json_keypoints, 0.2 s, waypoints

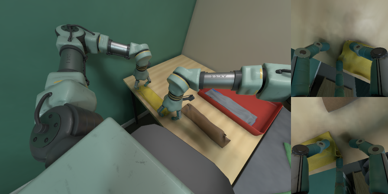R 368 125 17, 0 0 -100, -94 -35 -1, 49, tips 0 -33 147, 28 16 147, -29 17 147. L 438 391 21, 7 16 -99, 63 -77 -8, 49, tips 0 33 146, 28 -16 147, -28 -16 147. Base. Camera 84 52 481, 49 41 -77, 64 -77 0
{"right": {"points": [367.0, 125.0, 137.1, 400.0, 137.6, 17.3, 335.0, 113.1, 17.0], "thumb": [0.0, -32.7, 146.8], "index": [27.9, 15.8, 147.0], "middle": [-28.9, 16.9, 146.6]}, "left": {"points": [430.3, 371.7, 138.7, 460.2, 364.0, 17.7, 416.6, 417.3, 23.3], "thumb": [0.0, 32.7, 146.5], "index": [28.2, -16.4, 146.8], "middle": [-28.0, -16.2, 146.9]}, "base": [0.0, 0.0, 0.000]}

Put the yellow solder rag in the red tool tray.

{"right": {"points": [367.7, 126.9, 135.9, 395.7, 137.5, 15.9, 339.9, 116.5, 15.8], "thumb": [0.0, -26.7, 146.8], "index": [22.9, 12.8, 147.0], "middle": [-24.9, 13.9, 146.7]}, "left": {"points": [429.8, 369.7, 138.1, 456.4, 365.9, 17.4, 419.0, 411.8, 22.3], "thumb": [0.0, 27.7, 146.5], "index": [23.2, -13.4, 146.8], "middle": [-23.0, -13.2, 146.9]}}
